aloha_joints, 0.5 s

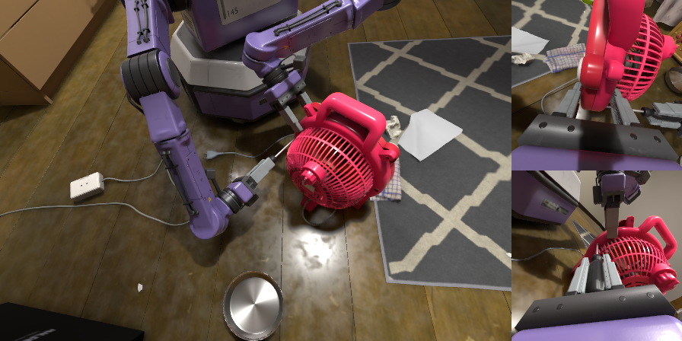R joints 90 19 5 57 105 -133 25, 491 -186 151, -29 96 0, 55 17 82, 25. L joints 85 5 77 108 -7 130 72, 458 -40 202, 72 19 -67, 26 -96 1, 54. Torso joints 24. Camera 807 -334 720, -48 18 -86, 50 86 -10
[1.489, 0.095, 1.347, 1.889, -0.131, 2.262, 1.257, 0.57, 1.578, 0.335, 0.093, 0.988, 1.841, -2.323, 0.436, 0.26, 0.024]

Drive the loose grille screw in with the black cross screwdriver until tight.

[1.487, 0.083, 1.350, 1.874, -0.127, 2.262, 1.252, 0.15, 1.568, 0.349, 0.144, 0.980, 1.789, -2.299, 0.947, 0.00, 0.024]
